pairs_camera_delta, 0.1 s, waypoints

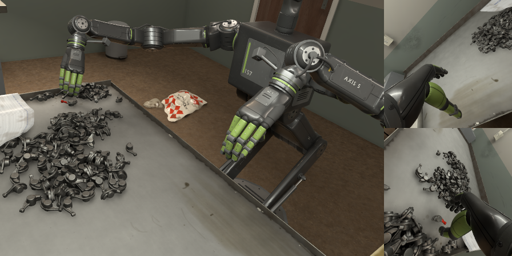R -425 -143 1179, -34 83 44, 29 53 -79, 52, tips 14 13 124, 21 80 125, 4 80 125, -12 81 122, -27 83 109. L 117 35 732, -14 85 51, 76 -24 60, 96, tips 15 12 123, 21 -106 124, 4 -106 125, -13 -107 122, -28 -104 102. Camera 609, 14 -85 -51

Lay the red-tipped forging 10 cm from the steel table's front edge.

R: position x=+1 y=-2 z=+1 rotation rx=+0.0 ry=+0.1 rz=+0.1 grip=+1 thumb thumb_x=+0 thumb_y=+0 thumb_z=+0 index index_x=+0 index_y=+0 index_z=+0 middle middle_x=+0 middle_y=+0 middle_z=+0 ring ring_x=+0 ring_y=+0 ring_z=+0 little little_x=+0 little_y=+0 little_z=+0 | L: position x=+0 y=+0 z=+0
